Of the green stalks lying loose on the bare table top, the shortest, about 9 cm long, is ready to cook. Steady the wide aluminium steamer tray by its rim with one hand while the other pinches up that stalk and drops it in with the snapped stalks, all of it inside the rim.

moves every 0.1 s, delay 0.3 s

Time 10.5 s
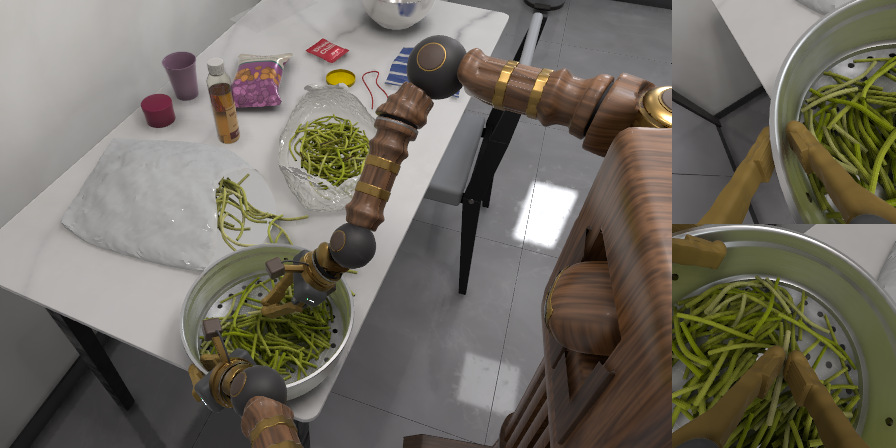C548 R470706383433574494491500600002e543615432 L445707355444566551567499575007e512634268

hold
hold
hold
hold
hold
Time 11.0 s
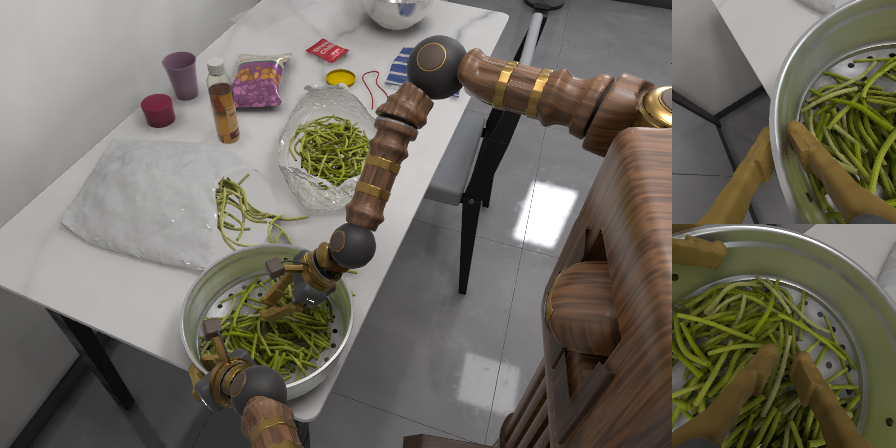C548 R469706383433574494491500600026e543615432 L445707355444566551567499575007e512634268

R503498500
R503495500
R503488501500500500506
R504480501e499490498
R507471503500500500512e501483501
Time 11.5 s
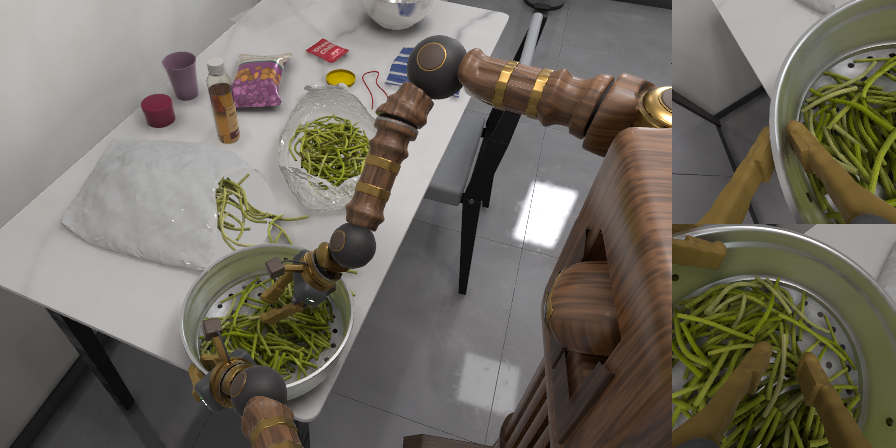C548 R470705383433574494491500600026e543614432 L445707355444566551567499575007e512634268

R512464506e505475505
R517460509500500499507e509472509 L505502499499500500527
R522460512
R525464513500500499507 L506498499
R525470513 L506493498
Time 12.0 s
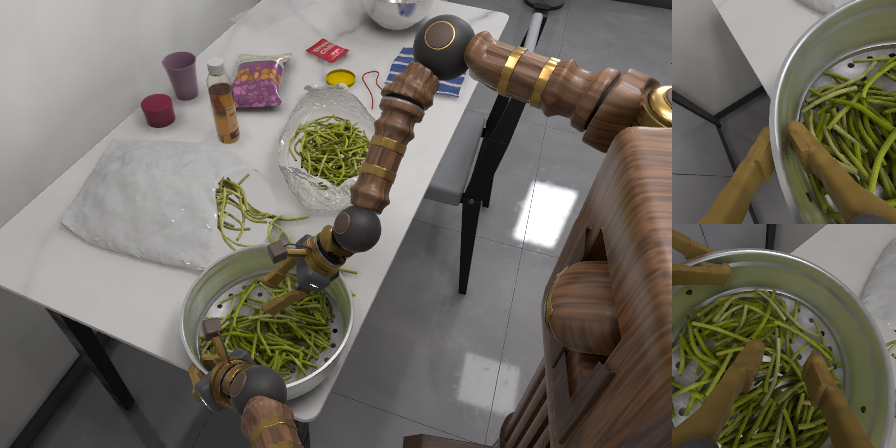C548 R472694384433574494491500600046e547605436 L445707355444566551567499574013e512634268

R522477511501501500507 L507483497499500500508
R517485508 L509472495
R511491505 L512463493500500500509
R507496502500500500500 L515460488
L517464487500500500509
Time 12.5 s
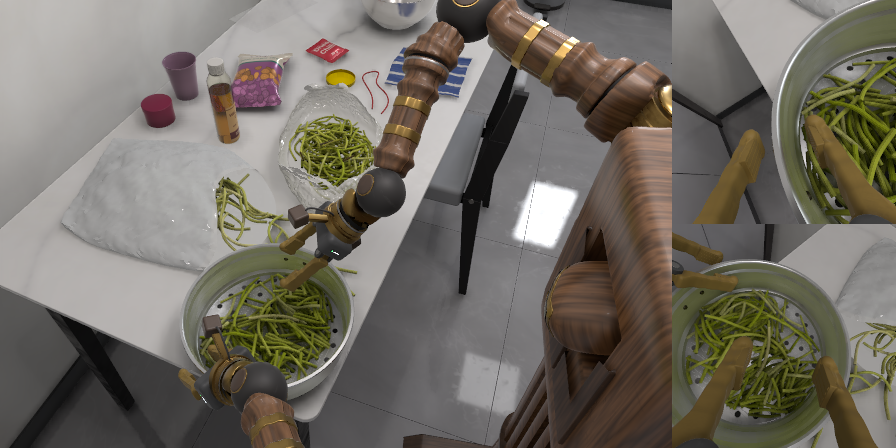C548 R481682389433574495492500600060e555596443 L446702355444566550567500575042e511631266

L515473488
L512484492
hold
hold
hold
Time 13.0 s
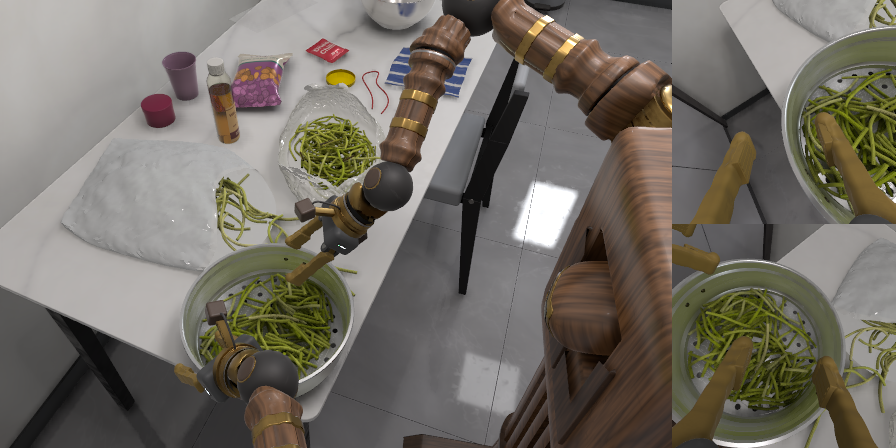C548 R482681390433574494492500600060e556595444 L450689351443565550566500575060e511622258

L504500499
hold
hold
L503500499
hold
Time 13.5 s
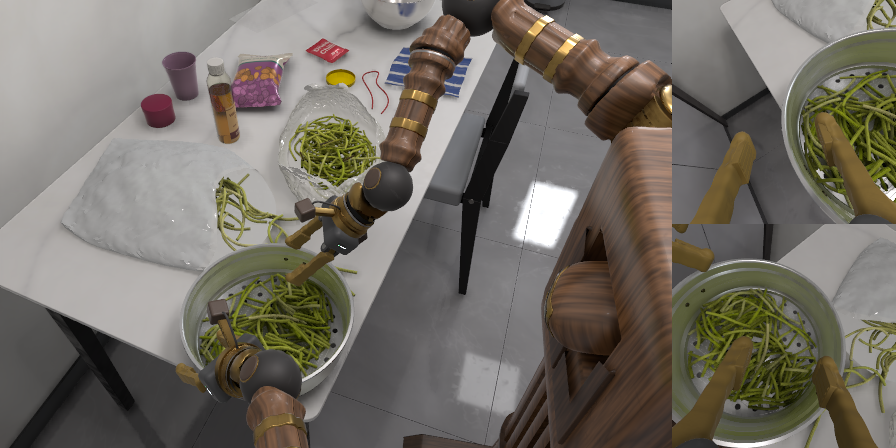C548 R482681390433574494492500600060e556595444 L451688351444566550566500575060e511622257

L504500499
hold
hold
hold
hold
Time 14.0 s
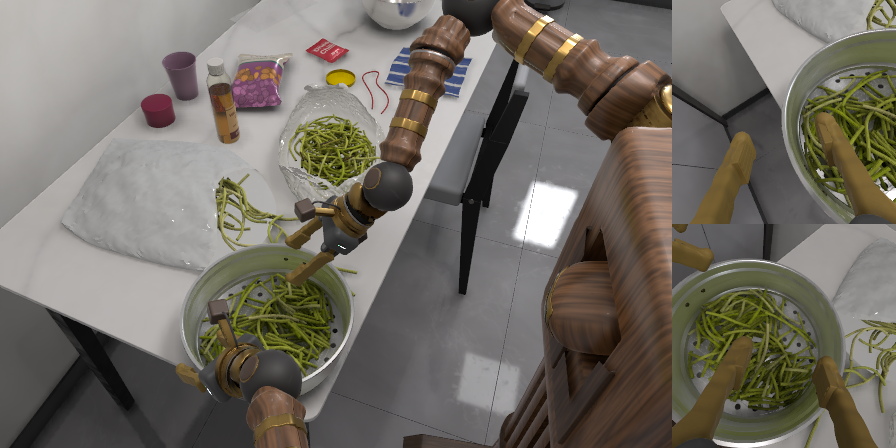C548 R482681390433574494492500600060e556595444 L451688350444566550566500575060e511622257

hold
hold
hold
hold
hold
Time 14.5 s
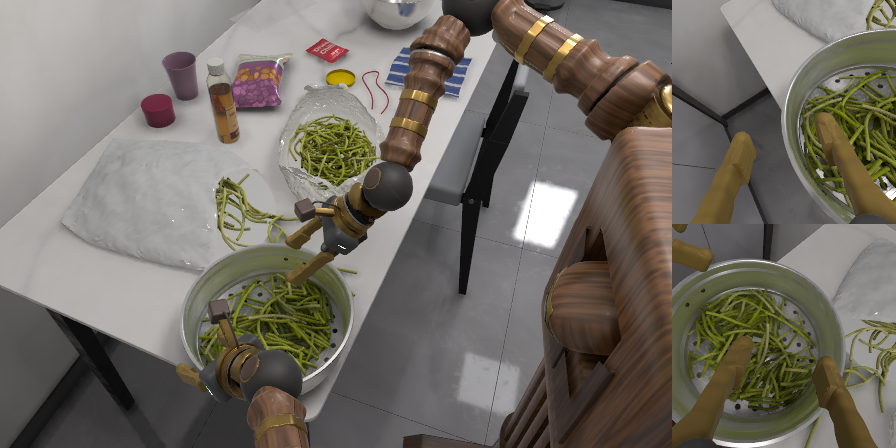C548 R482681390433574494492500600060e556595444 L451688350444566550566500575060e511622257

done
